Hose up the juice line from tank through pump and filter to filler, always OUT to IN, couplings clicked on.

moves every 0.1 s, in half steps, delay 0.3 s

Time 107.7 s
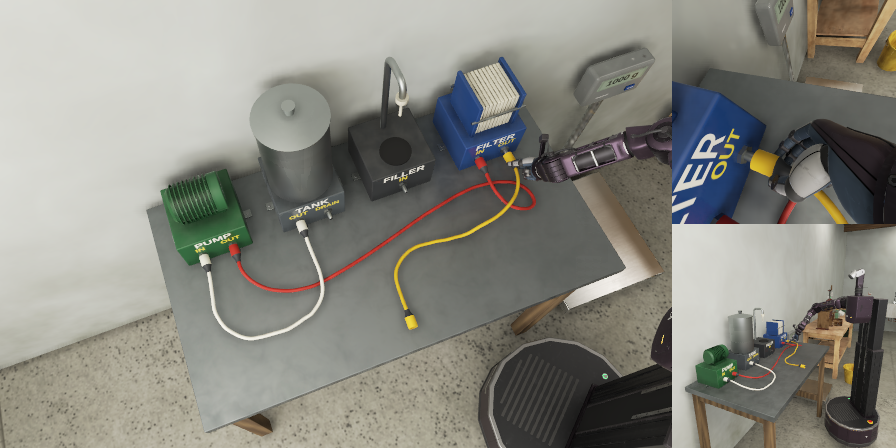C565 R617859462428559537570565531017t512524604i520555605m505551605r492536546l482535543e679774426

Rt504527489i497485495m500488494
R497496504t505533485i497482493m499485493
R495496507500502500500t505533484i497481493m499485492
R494496511t505534483i498479492m499484492
R492496513500502500500t506534483
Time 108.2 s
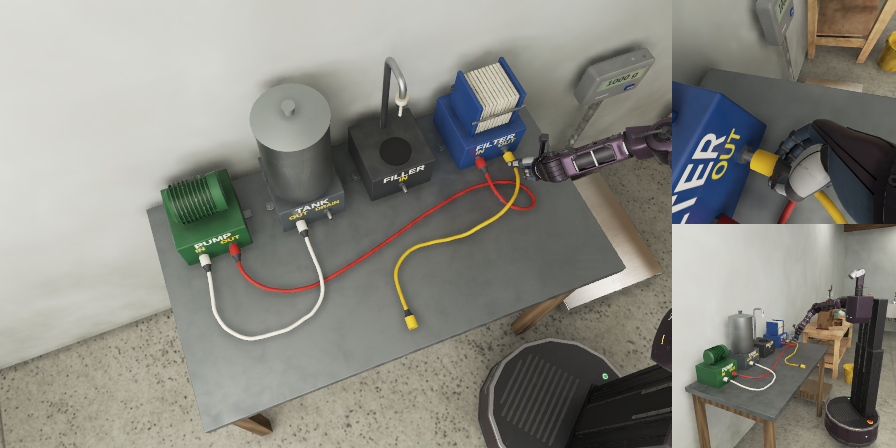C565 R617859462428559536570565531016t512524604i519555605m504550605r492536546l482535543e679774426

R491496515500502498500
R489498514498502500500i495478491
R489496514500502500500
R487494516500502500500t508532484i493477490
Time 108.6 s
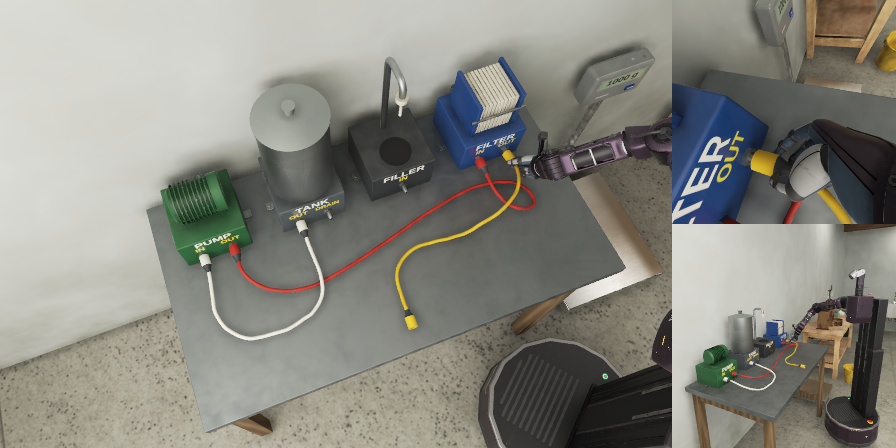C565 R617859464429560537570564530013t511526603i523555605m500547604r492536546l482535543e677775426

R486496520t507533483i494481493
R484494523502502500500
R484494523
R484496523
